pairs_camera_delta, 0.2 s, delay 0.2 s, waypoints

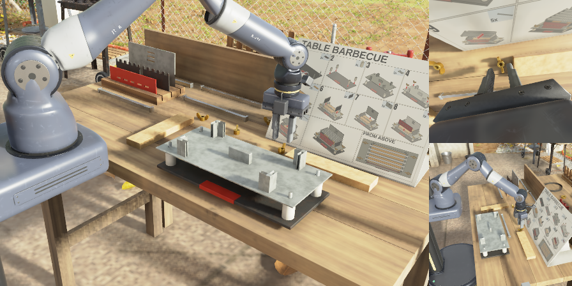R 182 -19 1227, -2 89 45, 87 24 -44, 30. Base. Camera 582, 2 -89 -45

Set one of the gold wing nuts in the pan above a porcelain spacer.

position x=+0 y=+33 z=+17 | base forward=+0 left=+1 turn_left=+0.0
